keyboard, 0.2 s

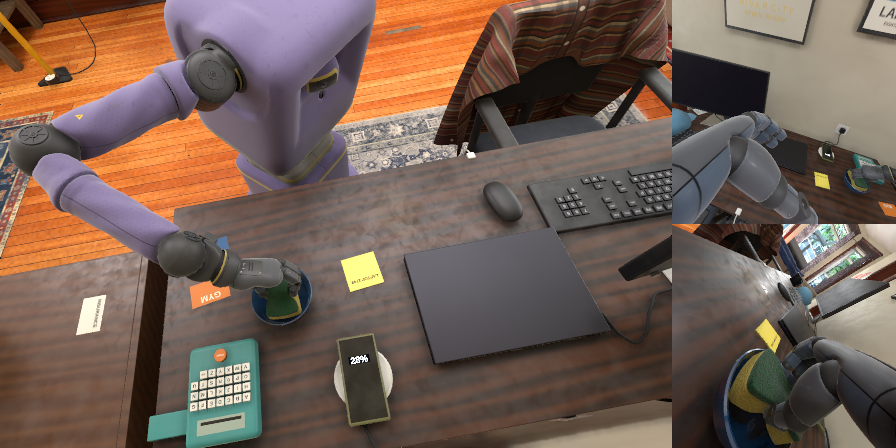R -166 639 222, 18 95 -25, 97 -13 19, 35, tips 16 14 106, 26 64 107, 7 64 107. L 167 260 644, -60 64 -49, -67 -6 74, 83, tips 17 11 104, 26 -92 107, 7 -92 107. Camera 713, -8 87 50, 100 9 0

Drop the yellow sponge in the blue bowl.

R> d1 f14 w1 x15
